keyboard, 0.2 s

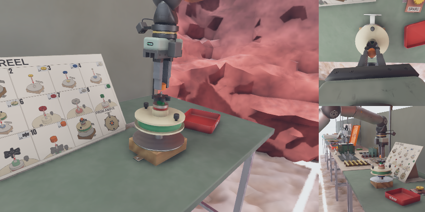R 14 127 556, 0 100 0, 61 0 79, 24. Camera 333, 2 32 95, 100 -6 0

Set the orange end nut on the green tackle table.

> a5 r13 s3 e6 x24
